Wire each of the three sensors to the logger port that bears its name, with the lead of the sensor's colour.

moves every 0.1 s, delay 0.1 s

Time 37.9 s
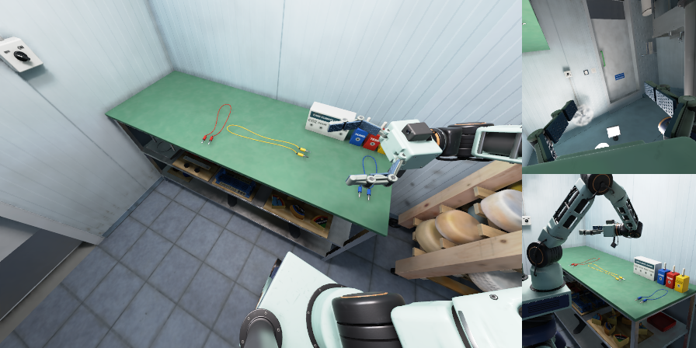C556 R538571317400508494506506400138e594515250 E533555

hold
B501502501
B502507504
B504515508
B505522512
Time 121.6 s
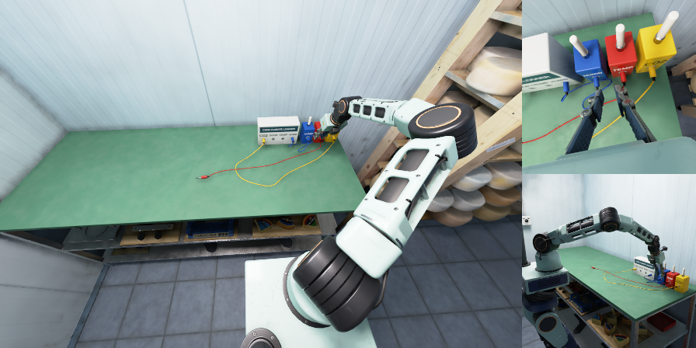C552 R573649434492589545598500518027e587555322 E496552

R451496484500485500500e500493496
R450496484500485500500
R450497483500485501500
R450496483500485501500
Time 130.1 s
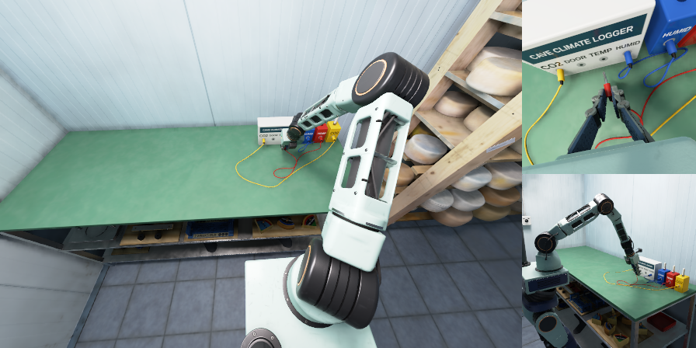C552 R530661427495587549600500509014e555537333 E496552

hold
hold
hold
hold
hold
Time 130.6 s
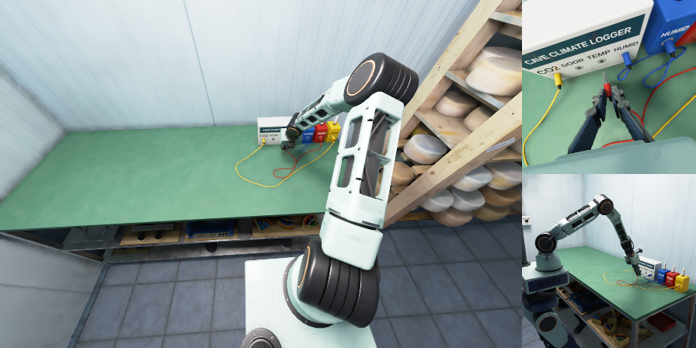C552 R530661428498587549600500506014e551538335 E496552

hold
R499501500
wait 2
R500500499
hold
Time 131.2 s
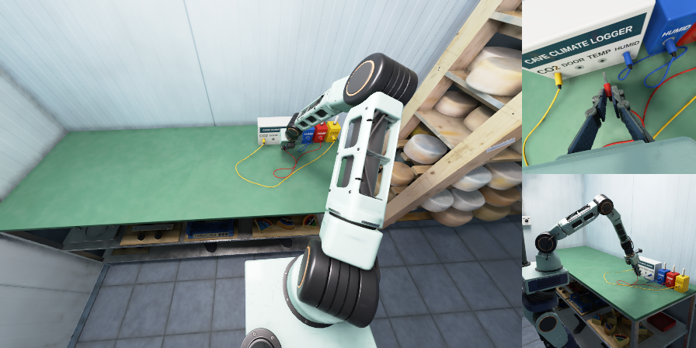C552 R530662428498587549600500506014e551538335 E496552

R500500501
R500500505
R501500509500502501500
R501500511
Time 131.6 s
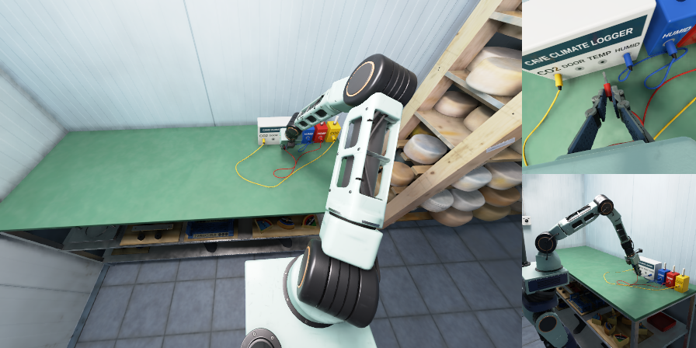C552 R530662429498587549600500505014e551539335 E496552

R500499512501502500500
R500499511
R499499510
R500500509
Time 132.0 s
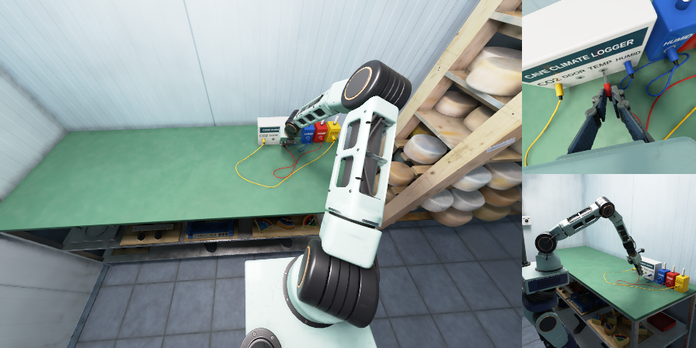C552 R530662434499587550600500503014e552542337 E496552

R499499510
R499500510501500500500
R500500510
R500498511502500500500
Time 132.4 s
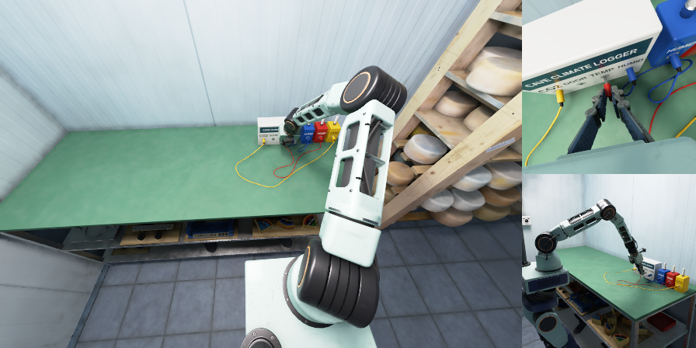C552 R529662437499587550600500503014e553545339 E496552

R500498512
R500498512503500500500
R499497514
R499498514
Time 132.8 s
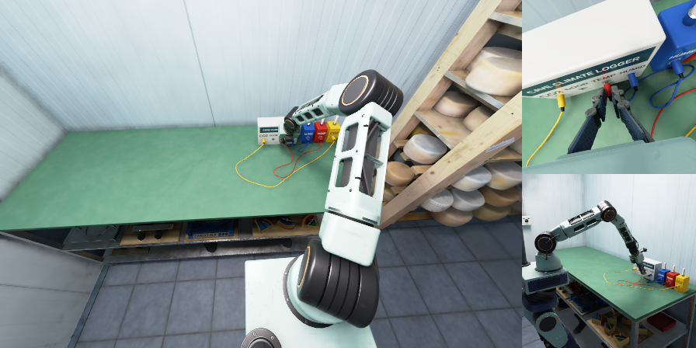C552 R529661441498586551600500503014e553547340 E496552

R499497513
R499497512503500501500
R499497513
R499497514
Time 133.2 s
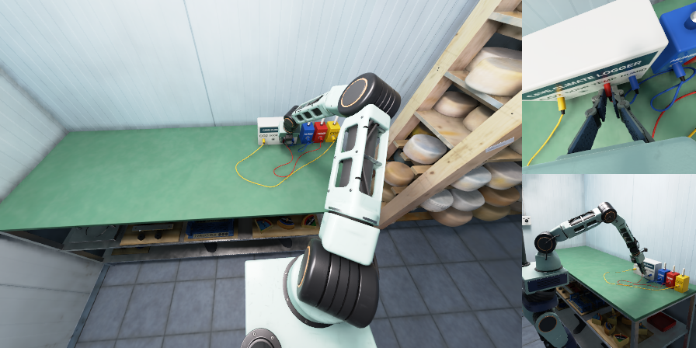C552 R529661442498586550600500503014e553549341 E496552

R499497513
R499498509503500500500
R500499505502500500500
R500500501501500500500
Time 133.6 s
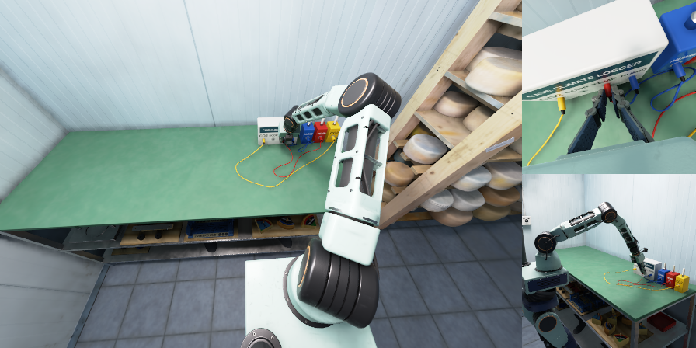C552 R529661442498587550600500503014e553549341 E496552

R500500498e503499498
R500500498500501500500e503500499
R500500498e501500500
hold
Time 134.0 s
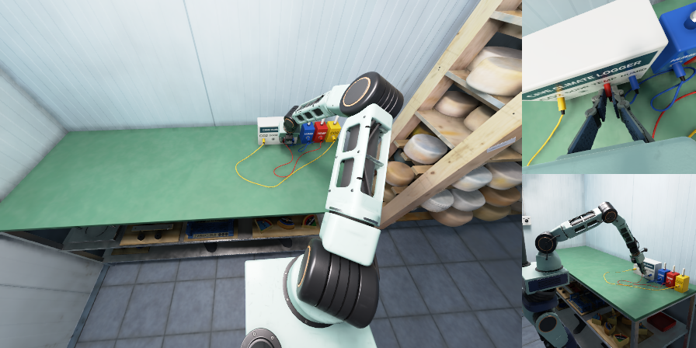C552 R529661441499586550600500503014e554548340 E496552

hold
R500500498499500500513
hold
hold
hold
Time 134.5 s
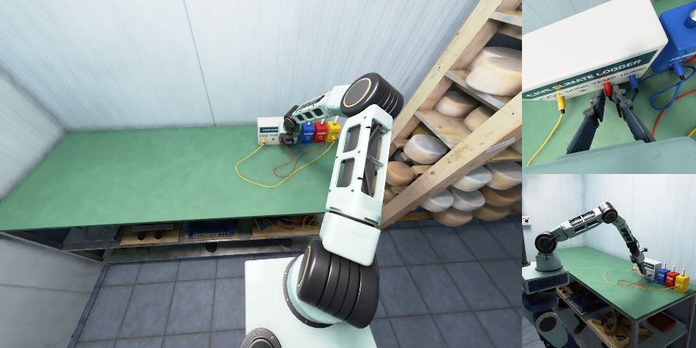C552 R529661441499587550600500503026e554549340 E496552

hold
hold
R500498499
R500495497
R501489493
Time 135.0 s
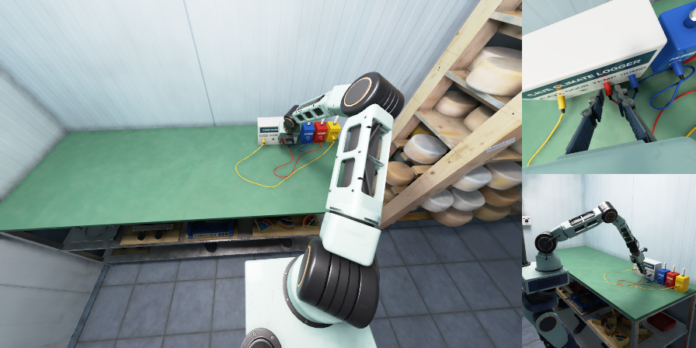C552 R529661440499587550600500503027e555548340 E496552

R501483489
R500477483500500500540
R500474478500500500540
R501475473500500500540
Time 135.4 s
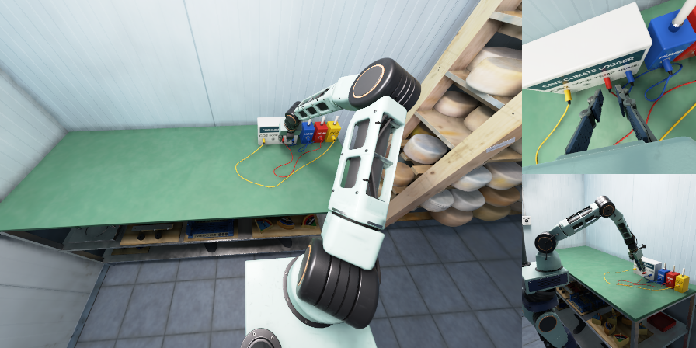C552 R529653434499587550600500503035e555541335 E496552

R501478469500500500535
R501480468
R502483471
R502488478
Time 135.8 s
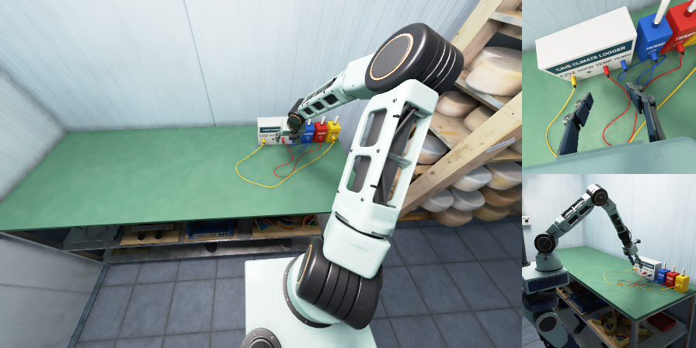C552 R530643422499586551600500503075e553526325 E496552

R500493485
R500496492
hold
hold
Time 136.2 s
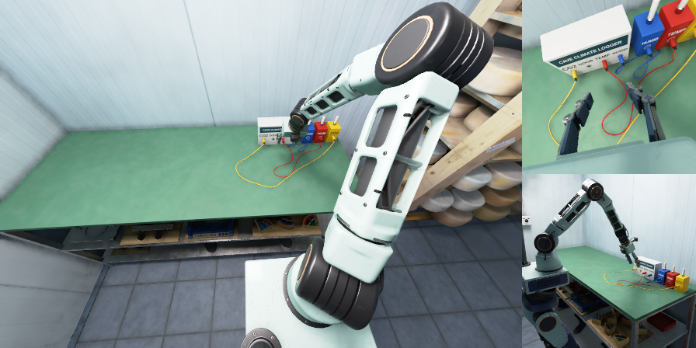C552 R530640416499586551600500503075e552520319 E496552

hold
hold
hold
hold
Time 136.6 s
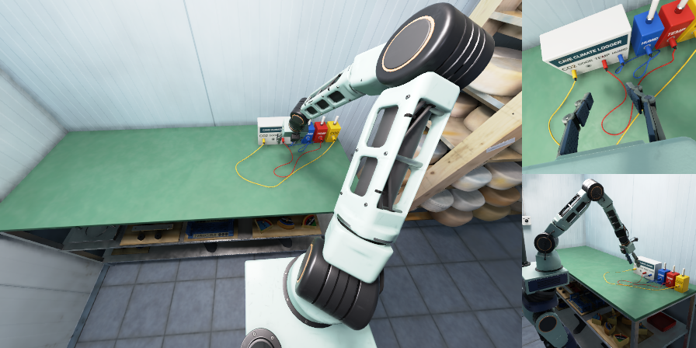C552 R530640416499586550600500503075e552521319 E496552

hold
hold
hold
hold
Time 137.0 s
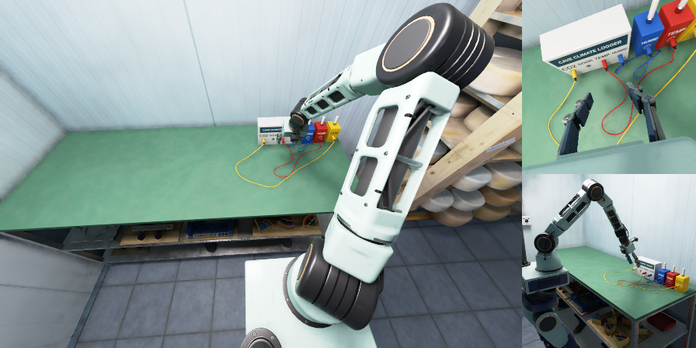C552 R530640416499586550600500503075e552521319 E496552

done
